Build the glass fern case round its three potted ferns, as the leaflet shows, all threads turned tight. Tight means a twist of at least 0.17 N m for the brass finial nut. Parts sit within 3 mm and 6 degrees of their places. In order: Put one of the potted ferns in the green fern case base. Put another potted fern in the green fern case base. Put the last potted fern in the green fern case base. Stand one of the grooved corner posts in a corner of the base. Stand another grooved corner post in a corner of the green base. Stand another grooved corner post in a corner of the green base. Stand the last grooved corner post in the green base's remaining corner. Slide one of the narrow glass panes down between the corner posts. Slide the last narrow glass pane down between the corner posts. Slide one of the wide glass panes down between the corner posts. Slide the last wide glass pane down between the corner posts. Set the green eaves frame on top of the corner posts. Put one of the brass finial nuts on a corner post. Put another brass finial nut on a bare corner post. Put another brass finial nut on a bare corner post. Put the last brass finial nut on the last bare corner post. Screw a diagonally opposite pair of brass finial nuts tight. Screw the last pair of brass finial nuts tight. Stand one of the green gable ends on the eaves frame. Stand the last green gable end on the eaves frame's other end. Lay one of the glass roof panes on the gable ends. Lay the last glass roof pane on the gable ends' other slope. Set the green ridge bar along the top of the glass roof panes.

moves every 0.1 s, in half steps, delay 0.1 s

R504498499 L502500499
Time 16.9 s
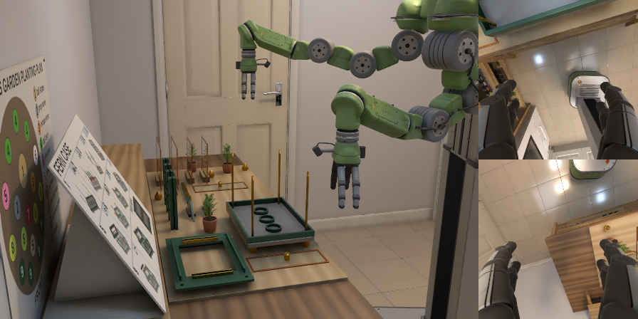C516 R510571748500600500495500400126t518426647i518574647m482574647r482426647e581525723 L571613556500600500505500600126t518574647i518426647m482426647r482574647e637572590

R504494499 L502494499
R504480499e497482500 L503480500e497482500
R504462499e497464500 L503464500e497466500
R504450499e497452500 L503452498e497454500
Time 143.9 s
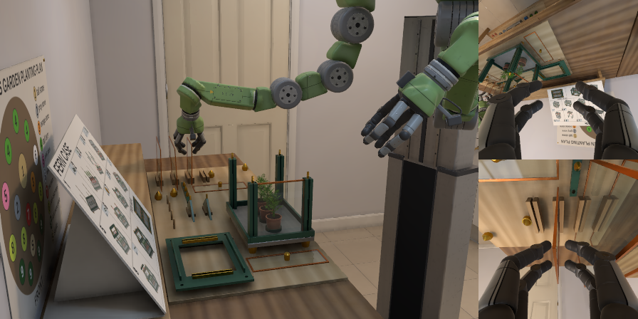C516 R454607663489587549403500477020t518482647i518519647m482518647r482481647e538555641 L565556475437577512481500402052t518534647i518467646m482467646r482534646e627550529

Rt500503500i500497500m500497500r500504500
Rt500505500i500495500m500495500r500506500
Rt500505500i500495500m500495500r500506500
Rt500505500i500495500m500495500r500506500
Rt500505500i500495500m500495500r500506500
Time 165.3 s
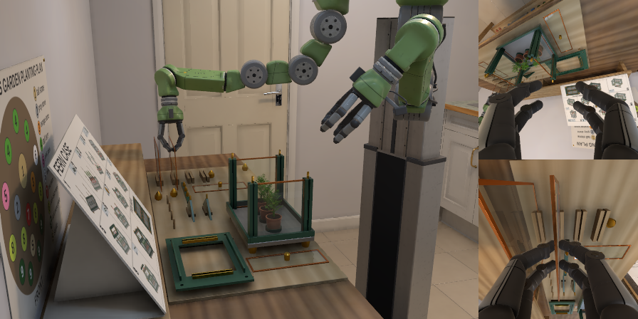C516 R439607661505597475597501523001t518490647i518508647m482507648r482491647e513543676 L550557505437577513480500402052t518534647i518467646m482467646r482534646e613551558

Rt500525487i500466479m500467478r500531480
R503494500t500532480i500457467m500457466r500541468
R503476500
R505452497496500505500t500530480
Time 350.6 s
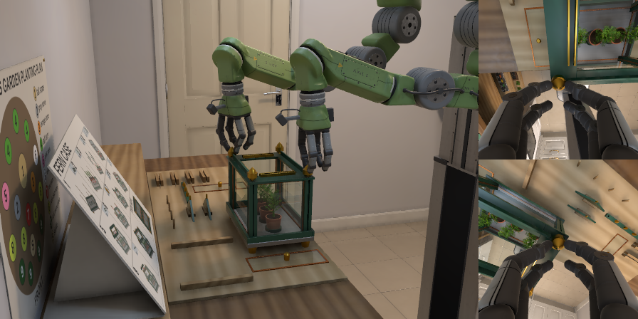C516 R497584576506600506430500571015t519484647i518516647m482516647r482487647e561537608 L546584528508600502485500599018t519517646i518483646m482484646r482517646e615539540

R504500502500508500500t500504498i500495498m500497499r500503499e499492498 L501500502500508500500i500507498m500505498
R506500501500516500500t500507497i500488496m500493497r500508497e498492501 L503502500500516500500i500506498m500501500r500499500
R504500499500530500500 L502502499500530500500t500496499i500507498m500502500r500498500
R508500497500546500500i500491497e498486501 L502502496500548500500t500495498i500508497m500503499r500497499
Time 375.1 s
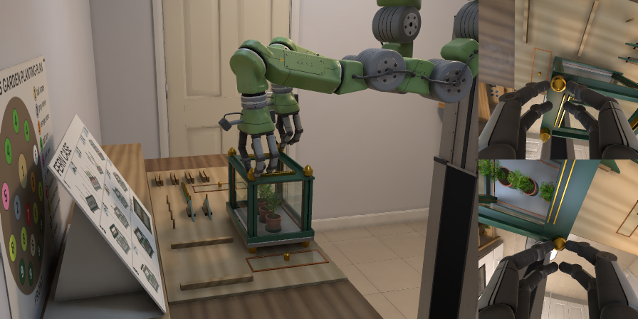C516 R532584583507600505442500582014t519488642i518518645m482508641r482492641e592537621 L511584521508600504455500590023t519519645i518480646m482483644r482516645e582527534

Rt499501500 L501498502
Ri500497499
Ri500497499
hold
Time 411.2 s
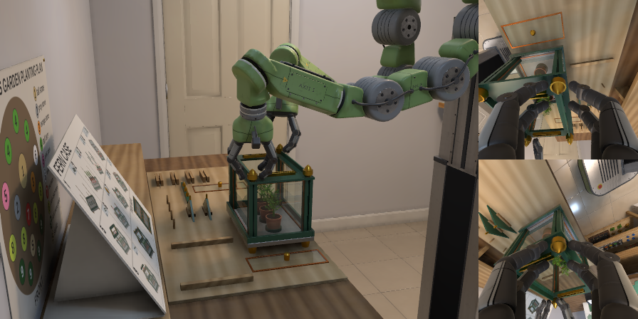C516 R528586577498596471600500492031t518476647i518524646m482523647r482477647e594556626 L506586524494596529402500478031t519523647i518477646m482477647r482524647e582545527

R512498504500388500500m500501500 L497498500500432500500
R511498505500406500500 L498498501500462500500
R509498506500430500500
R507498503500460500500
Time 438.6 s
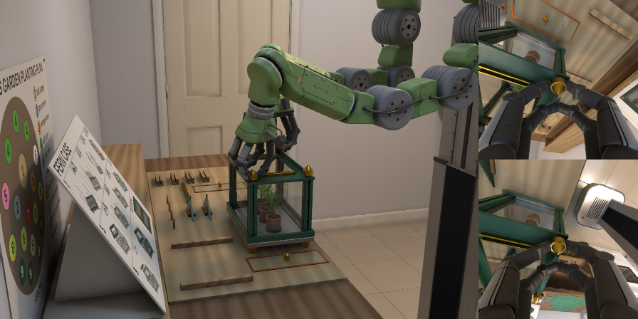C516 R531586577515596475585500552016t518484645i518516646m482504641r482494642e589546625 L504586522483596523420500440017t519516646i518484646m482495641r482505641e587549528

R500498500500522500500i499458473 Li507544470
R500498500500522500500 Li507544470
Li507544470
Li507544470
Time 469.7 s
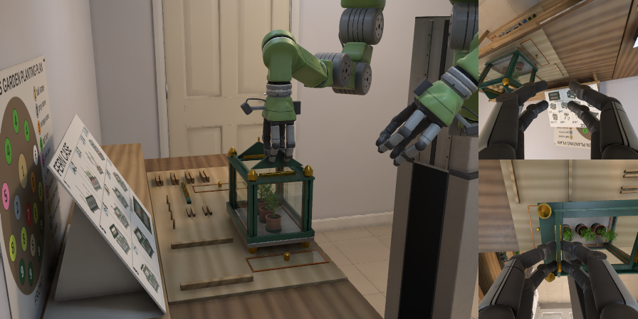C516 R522579528500600500478500598000t518493645i518508646m482508646r482493646e565532591 L570559468437577512481500402032t519524646i518476646m482476646r482524647e633553521

hold
Rt501527483i500459469
hold
hold
hold
hold
R501498504
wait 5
R502502503501498502500
R502504503504498502500
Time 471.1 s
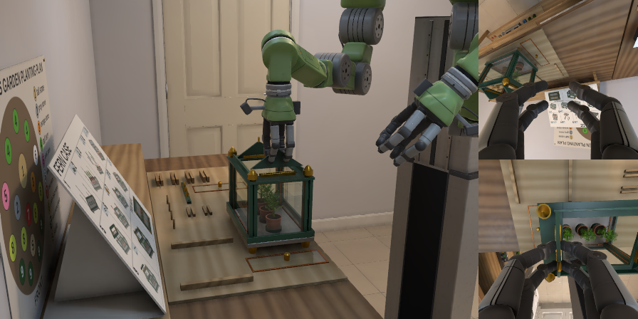C516 R522579528500600500478500598000t519493645i518508646m482508646r482493646e565532591 L571559468437577512481500402032t519524646i518476646m482476646r482524647e633553521

R503506505
R502506503504500502500
R502504503
hold
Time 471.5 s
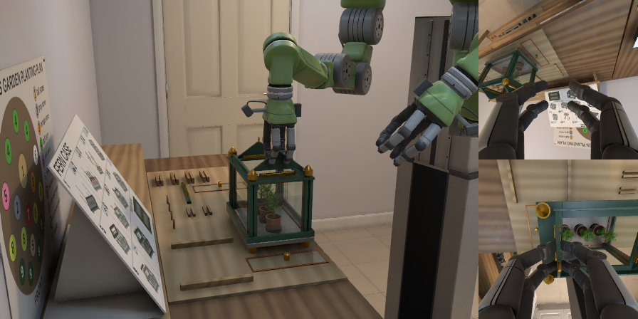C516 R523581529499600503478497597000t519493645i518508646m482508646r482493646e565533590 L571559468437577512481500402032t519524646i518476646m482476646r482524647e633553521

hold
hold
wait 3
R502496503500500497500
R503496505500500493500t500527483i500459468
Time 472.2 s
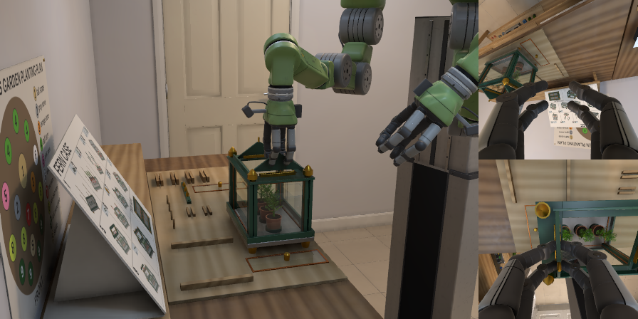C516 R523581529499600503478496597000t519493645i518508646m482508646r482493646e565532590 L571559468437577512481500402032t519524646i518476646m482476646r482524647e633553521

R502498503500500493500
R501502504501500494500
R500502503501500494500
R497500502
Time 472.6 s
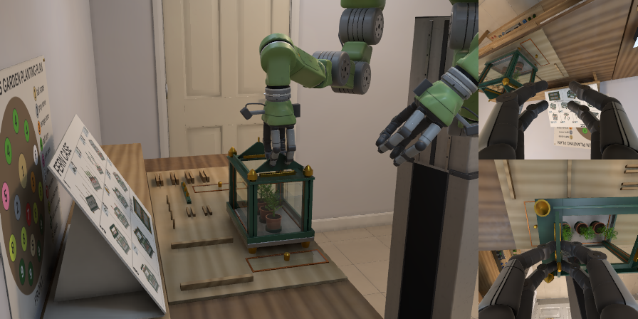C516 R523581529504600504477497597000t518493645i518508646m482508646r482493646e563531589 L570559468437577512481500402032t519524646i518476646m482476646r482524647e633553521

R497500502
R500502503
R501502502500500503500
R501504502
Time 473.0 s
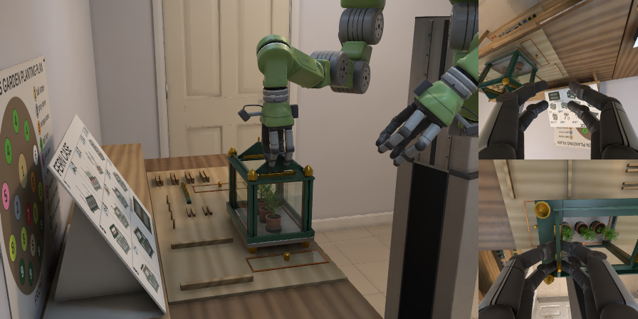C516 R522582528504600504477497597000t518493645i518508646m482508646r482493646e563531589 L571559468437577512481500402032t519524646i518476646m482476646r482524647e633553521

R501504504500500503500
R500504507
R502504506
R501506504500500500500
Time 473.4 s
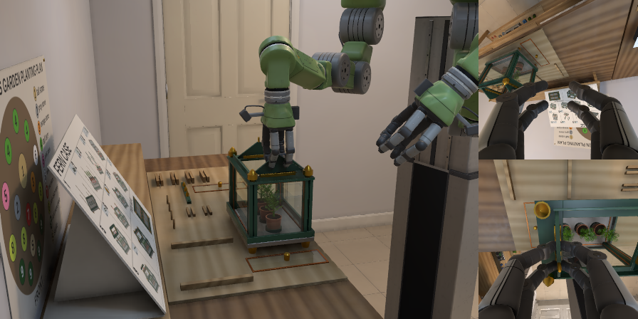C516 R523583529503600504477497597000t518493645i518508646m482508646r482493646e563532590 L571559468437577512481500402032t519524646i518476646m482476646r482524647e633553521

R502506503498500504500
R505504504497500507500
R505504504499500506500
R503502505500500503500
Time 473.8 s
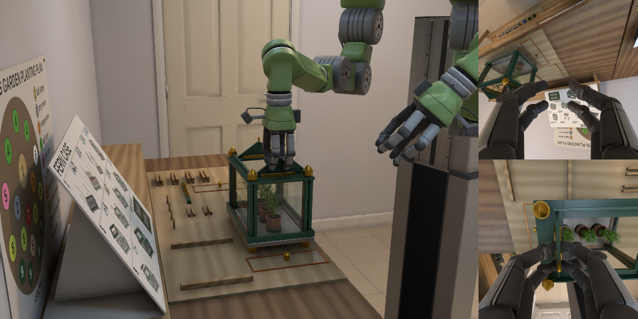C516 R523584529500600503477497597000t518493645i518508646m482508646r482493646e565534591 L570559468437577512481500402032t519524646i518476646m482476646r482524647e633553521

R502502503
hold
hold
hold
Rt500521488i500467478m500467479r500531480
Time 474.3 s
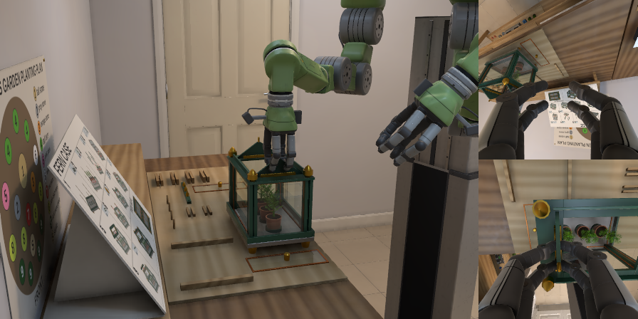C516 R523585529499600503477497597000t518493645i518508646m482508646r482493646e565535591 L571559468437577512481500402032t519524646i518476646m482476646r482524647e633553521

Rt500507497i500487495m500487495r500512495
Rt500499500i500501500m500500501r500500501
Rt500499500m500501500r500499500
Rt500499499i500501499m500501499r500499499
Rt500498499i500501499m500501499r500499499
Rt500494500i500505500m500506500r500494500
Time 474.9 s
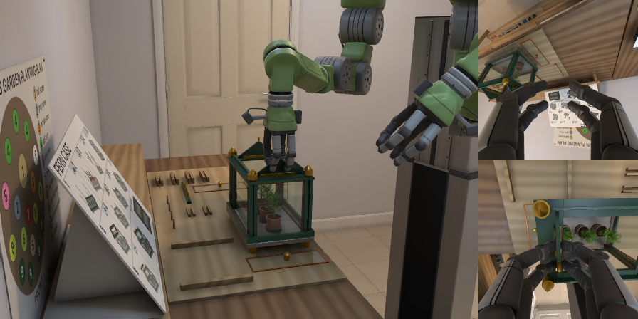C516 R523585529499600503477497597005t518490645i518511646m482511646r482490646e565535591 L571559468437577512481500402032t519524646i518476646m482476646r482524647e633553521

Rt500489501i500512500m500512500r500488500
Rt500491501i500510501m500510500
Ri500506501m500506500r500494501
hold
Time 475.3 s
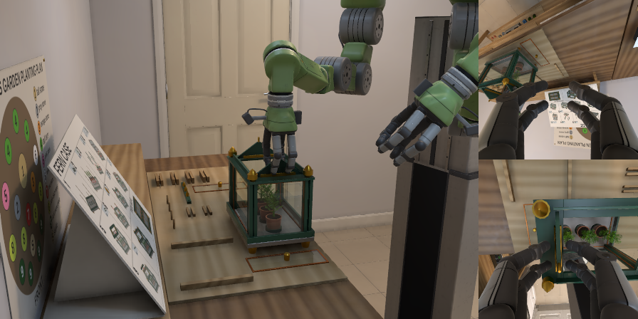C516 R523585529499600503477497597026t518479646i518521647m482521647r482479647e565535591 L571559468437577512481500402032t519524646i518476646m482476646r482524647e633553521

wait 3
R501494504
R501474504
R502450506498502501500
R497428517493508507500
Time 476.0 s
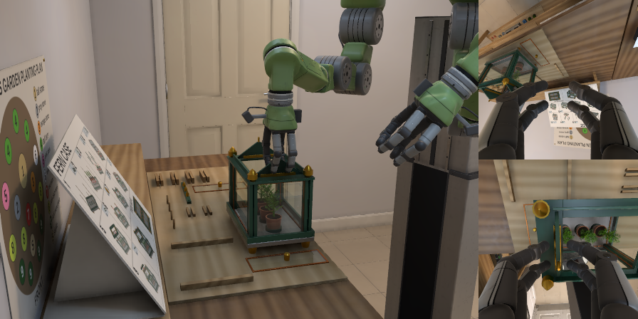C516 R523583529499600503477497597026t518479646i518521647m482521647r482479647e565534591 L570559468437577512481500402032t519524646i518476646m482476646r482524647e633553521

R492424537486516512500
R480448568483522510500
R468478596483526507500
R464496609482528503500
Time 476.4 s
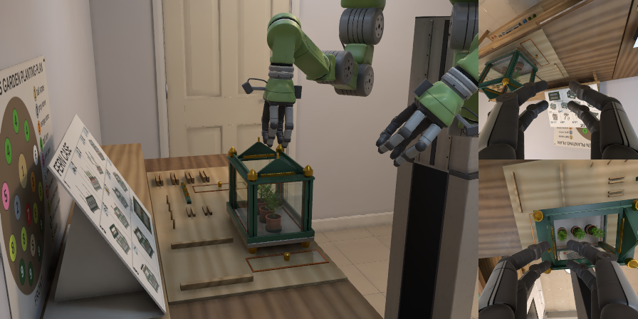C516 R520569536492600494488505599026t518479646i518521647m482521647r482479647e568532599 L571559467437576512481500402032t519524646i518476646m482476646r482524647e633553521

R463500610483530500500
R462502608483534497500
R462502605484536494500
R465502606483536490500
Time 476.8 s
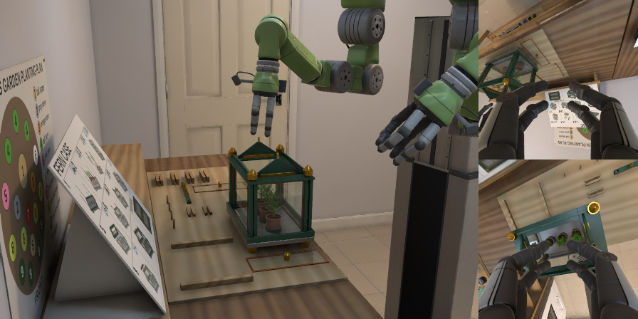C516 R511568561488597481513521597026t518479646i518521647m482521647r482479647e572542619 L570559468437577512481500402032t519524646i518476646m482476646r482524647e633553521

R463502607482536488500
R462504608484536487500
R463510607484538484500
R465524603483538483500
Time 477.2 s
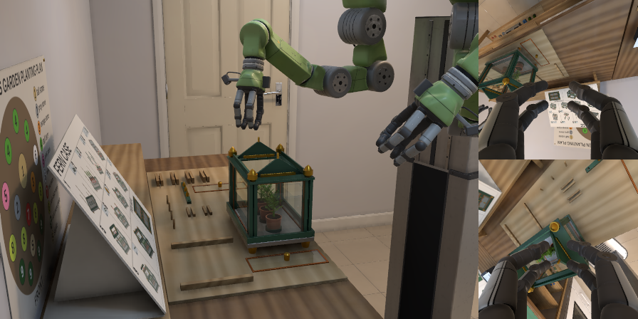C516 R503569583490595470541531586026t518479646i518521647m482521647r482479647e572546629 L571559468437576512481500402032t519524646i518476646m482476646r482524647e633553521

R466540598483538483500
R470556590484536482500
R473568580486534480500
R474576575488534479500
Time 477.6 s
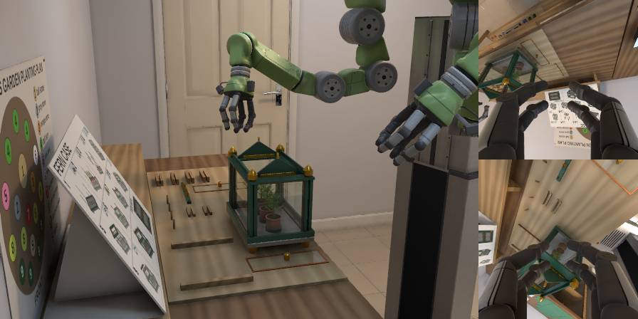C516 R496578603494592460567533567026t518479646i518521647m482521647r482479647e570553637 L570559468437577512481500402032t519524646i518476646m482476646r482524647e633553521

R475580572487534478500
R477580571489532478500
R477580571491530477500
R477580571495528476500
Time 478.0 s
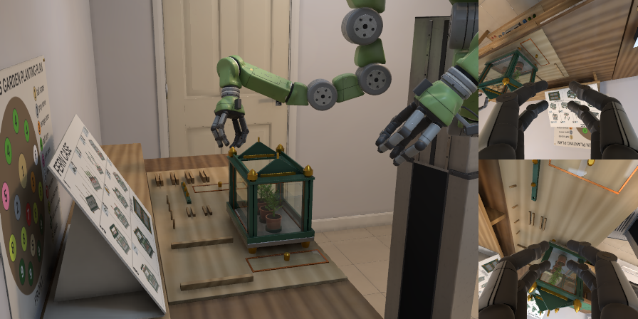C516 R490596618499588453586525545026t518479646i518521647m482521647r482479647e565558642 L570559468437577512481500402032t519524646i518476646m482476646r482524647e633553521

R475578569497524475500
R477570565501520477500
R482564557502518479500
R485554545503514483500
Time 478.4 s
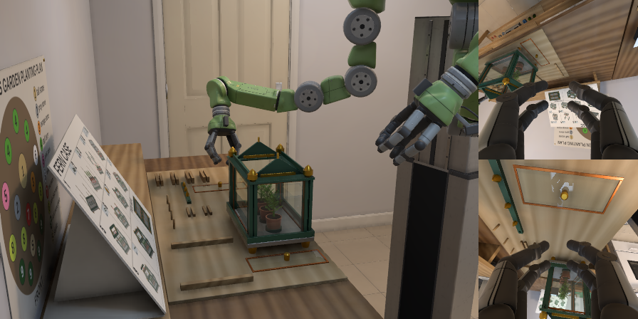C516 R485612632507586450595509529026t518479646i518521647m482521647r482479647e555559648 L570559468437577512481500402032t519524646i518476646m482476646r482524647e633553521

R488544535504510488500
R493532522505504494500
R500524510
R501512502
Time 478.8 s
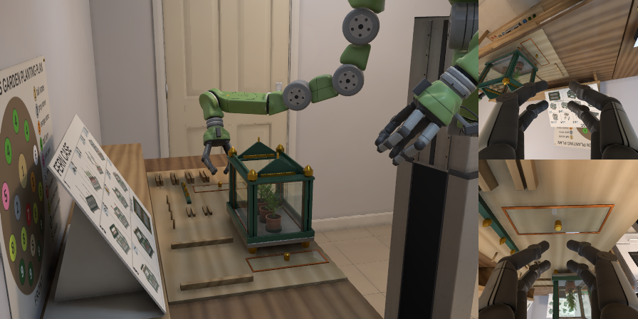C516 R483622639512586451597500523026t518479646i518521647m482521647r482479647e550559651 L570559468437577512481500402032t519524646i518476646m482476646r482524647e633553521

hold
R502498499
R503500500500500500500
hold
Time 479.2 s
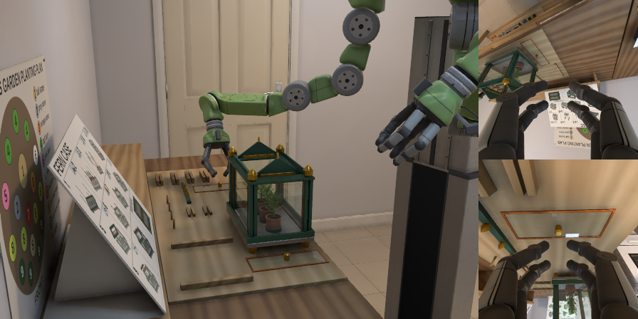C516 R483623639512587451597500523026t518479646i518521647m482521647r482479647e550559651 L570559468437577512481500402032t519524646i518476646m482476646r482524647e633553521

hold
hold
hold
R503498498
hold
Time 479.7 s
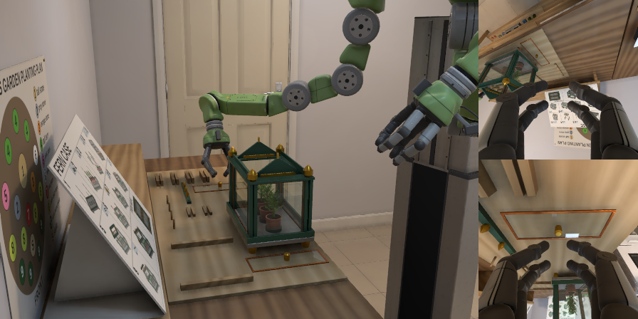C516 R483623639512586451597500523026t518479646i518521647m482521647r482479647e550559651 L570559468437577512481500402032t519524646i518476646m482476646r482524647e633553521

hold
R503498500
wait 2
R503518500t500498501i500502500m500502500r500498500
R504538499
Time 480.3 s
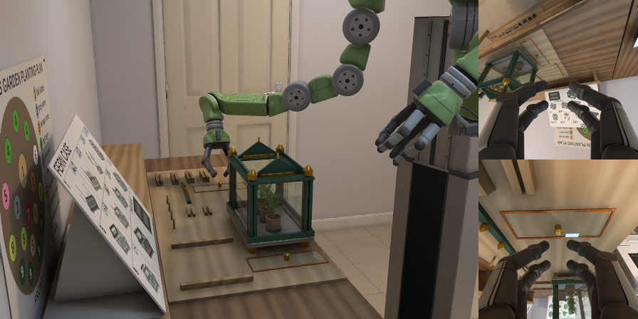C516 R483624639512586451597500523027t518479646i518522647m482522647r482479647e550560651 L570559468437577512481500402032t519524646i518476646m482476646r482524647e633553521

R504538499500502500500t500498500
R503528500
R503516500
hold
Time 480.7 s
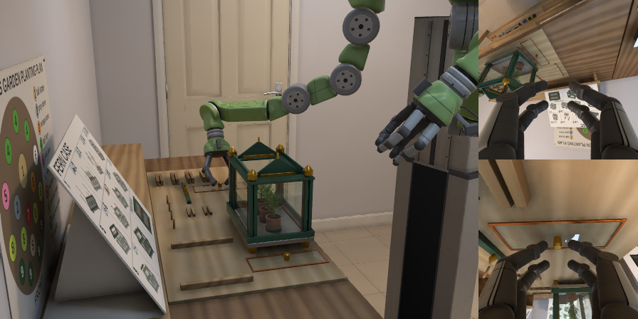C516 R483631639512586451597500523030t518477647i518523647m482523647r482477647e549561651 L570559468437577512481500402032t519524646i518476646m482476646r482524647e633553521

hold
Rt500503500i500497500m500497500r500504500
Rt500505500i500494500m500495500r500506499
Rm500495500r500506499
Rt500505500i500494500m500495500r500506500
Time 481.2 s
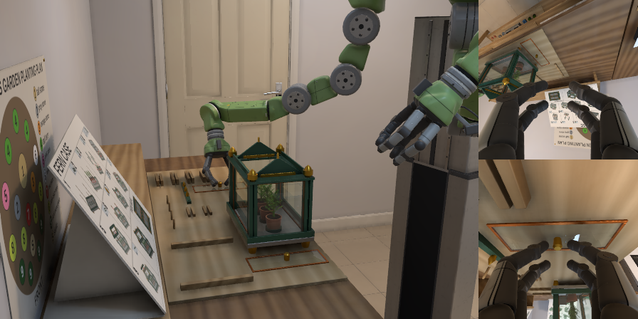C516 R483631638512587451597500523023t518480646i518520647m482520647r482481647e549562651 L570559468437577512481500402032t519524646i518476646m482476646r482524647e633553521

Rt500505500i500494500m500495500r500505500
Rt500505500i500494500m500495500r500505500
Rt500505500i500494500m500495500r500505500
Rt501500500i500494500m500495500r500505500
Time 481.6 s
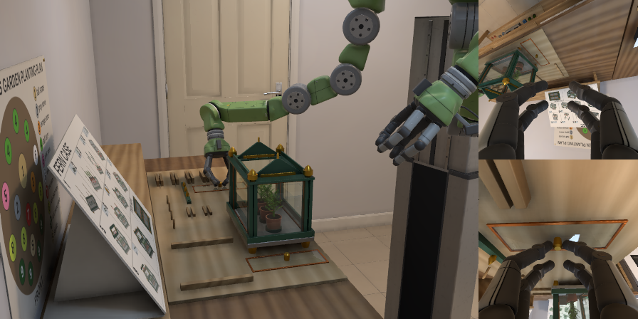C516 R483631638512587451597500523012t518486647i518514647m482514647r482487647e549562651 L570559468437577512481500402032t519524646i518476646m482476646r482524647e633553521

Rt500499500i500499500m500495500r500505500
Ri500500499m500495500r500505500
Rm500495500r500505500
Rt500502499i500498499r500502499
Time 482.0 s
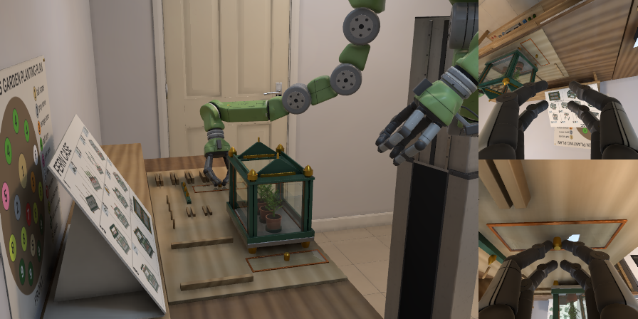C516 R483631638512587451597500523012t518485647i518513647m482509647r482493647e549562651 L570559468437577512481500402032t519524646i518476646m482476646r482524647e633553521

Rt500506498i500491497m500494497r500506497
Rt500510496i500485494m500488493r500512493
Rt500512495i500481492m500485492r500516492
hold
Rt500508497i500488495m500491496r500510496
Rt500505498i500492497m500495498r500505498
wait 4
R503494500
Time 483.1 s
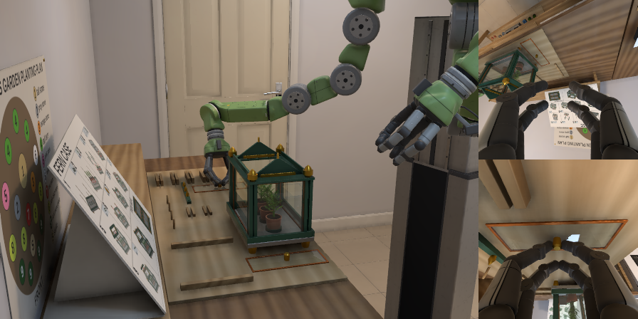C516 R483631638512586451597500523009t518486646i518511647m482507646r482495646e549562651 L570559468437577512481500402032t519524646i518476646m482476646r482524647e633553521

R504474495
R505450487500502500500
R508426467505508497500
R513410449510518490500t500506498i500491497m500493497r500507497
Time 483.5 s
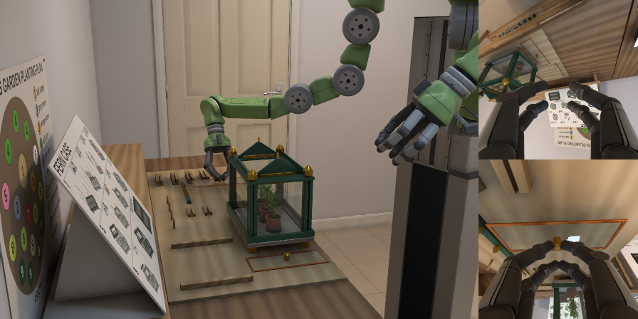C516 R484622635511587452598499520009t518486646i518511647m482507646r482495646e553561649 L570559468437577512481500402032t519524646i518476646m482476646r482524647e633553521

R514402441512524486500t500507497i500489496m500492496r500508496
R515402438514528485500t500509497i500487495m500490495r500510495
R515402438516534484500t500510496i500486494m500489494r500512494
R513402439517538483500t500511496i500485493m500487494r500513494
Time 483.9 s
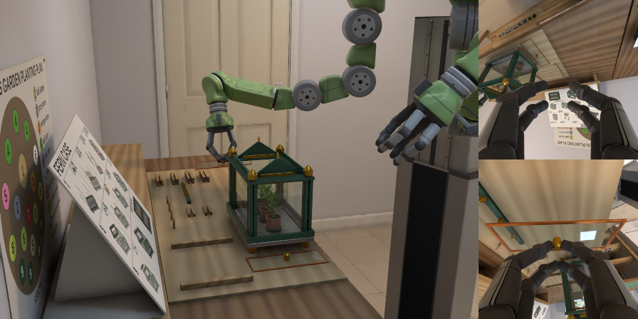C516 R487601622510591460599488497009t518486646i518511647m482506646r482495646e557556642 L570559468437577512481500402032t519524646i518476646m482476646r482524647e633553521

R513402439519540482500t500512495i500483492m500486493r500514493
R514402436519542482500
R516404432520546483500
R516410430521548485500
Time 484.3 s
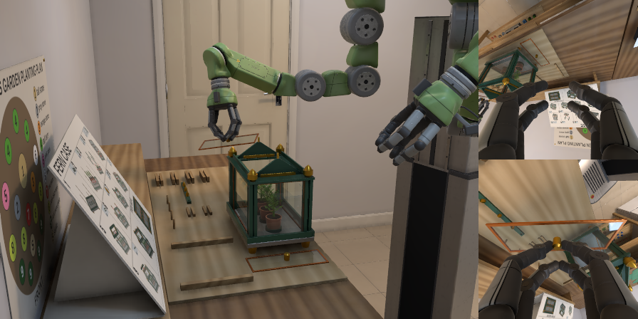C516 R489580609509595471591480463008t518486646i518511647m482506645r482495645e556545635 L570559468437577512481500402032t519524646i518476646m482476646r482524647e633553521

R520426417522548487500
R522444403522548489500
R524468395520548491500
R523484391519546492500
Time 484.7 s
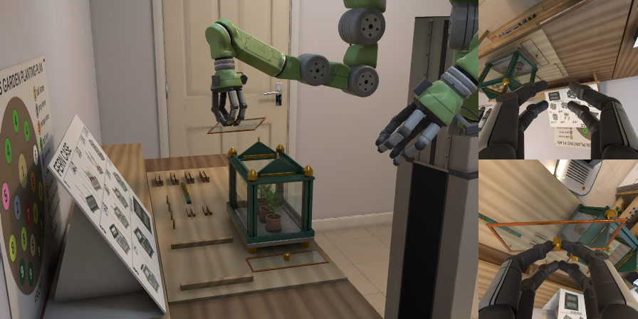C516 R494569589509598483569482430008t518486646i518511647m482506645r482495645e556534624 L571559468437577512481500402032t519524646i518476646m482476646r482524647e633553521

R525494389518546494500
R525496389518544497500
R524498392516540498500e486482429
R524500395514536500500e487476430
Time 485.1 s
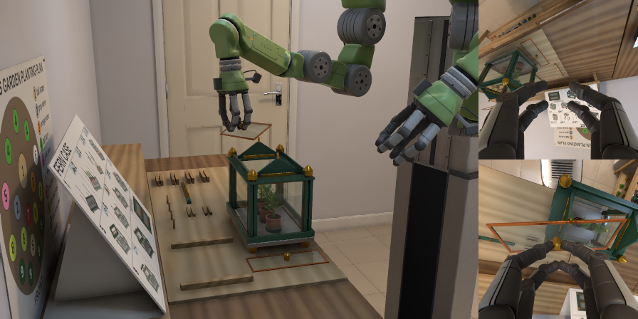C516 R498568565509599495543492410008t518486646i518511647m482506645r482495645e554530609 L570559468437577512481500402032t519524646i518476646m482476646r482524647e633553521

R522506406510530500500e489486436
R517516424508524501500e493498449
R512528452506518501500e496510466
R507536475501512502500e499522481 Le498498497
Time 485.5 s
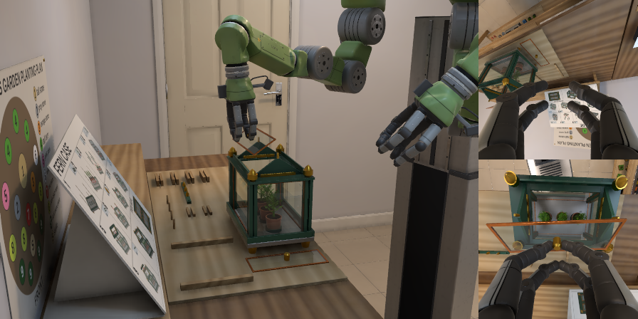C516 R502571548508600502526499404008t518487646i518511647m482506645r482495645e552528599 L571559467437577512481500402032t519524646i518476646m482476646r482524647e633553521

R503536493498506501500e498526494 Le499496498
R501526502498502501500
R501514504
hold
